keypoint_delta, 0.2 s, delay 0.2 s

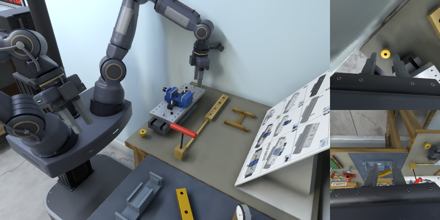R -210 387 443, 44 87 -22, 44 0 90, 30. L 160 497 893, 0 100 0, 17 0 -99, 38. Base. Camera 547, 1 60 80, 100 -2 0

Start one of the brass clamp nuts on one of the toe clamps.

R500500500 L500505498500499500500499500 B500500500
